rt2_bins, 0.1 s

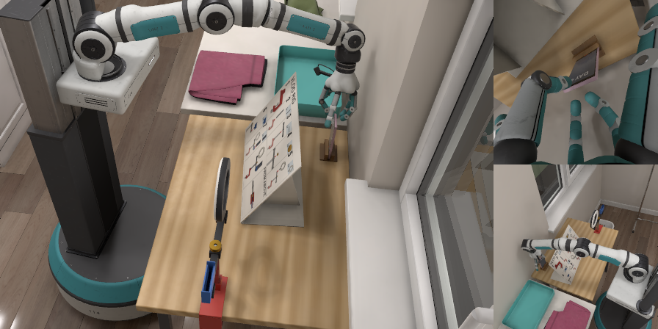R 785 141 975, 3 -26 -97, 99 12 0, 30, tips 0 -23 146, 112 -36 130, 14 18 146, -13 18 147, -113 -37 129. Base. Camera 740 -1163 2045, -12 68 -72, 97 23 4

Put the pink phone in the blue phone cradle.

0 128 128 125 128 128 128 207 128 128 128 128 128 128 128 128 128 128 128 128 128 128 128 128 128 128
